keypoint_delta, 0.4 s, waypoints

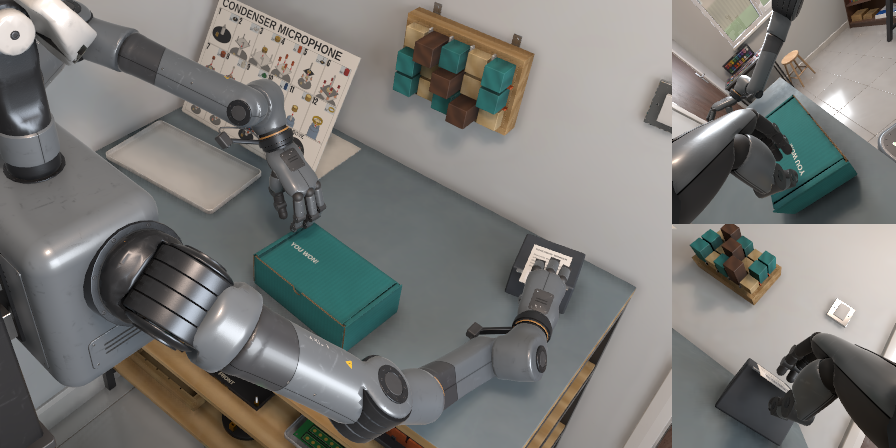R 446 979 946, 35 61 71, 27 -79 55, 32, tips 17 23 123, 26 71 125, 6 71 124, -15 71 121. L -21 915 1026, 0 100 -1, -71 1 70, 22, tips 17 -28 123, 25 -66 125, 6 -66 125, -14 -67 121. Camera 1059, 5 67 74, 100 -7 0

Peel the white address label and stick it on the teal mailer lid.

R500500500503492505498506495t500504500i500495500m500496500r501493500 L500500500t500501500i500501499m500500500r500500500
